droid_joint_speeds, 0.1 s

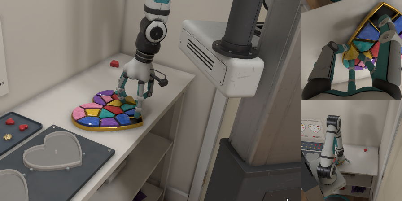R joints -45 45 131 135 7 -162, 313 290 31, 5 17 -98, 29 94 18, 35, tips 0 -24 147, 94 -30 143, 15 21 148, -15 22 146, -102 -33 139. Torso joints 789. Base. Camera -563 519 535, 83 -29 -48, -26 -96 12

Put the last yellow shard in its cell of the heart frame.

[0.00, 0.00, 0.00, 0.00, 0.00, 0.00, 0.77, 0.000, 0.000, 0.000, 0.000, 0.000, 0.000, 0.000, 0.000, 0.000, -0.010, 0.001, 0.000, 0.000, 0.000, 0.000, 0.000, 0.000, 0.000, 0.00]
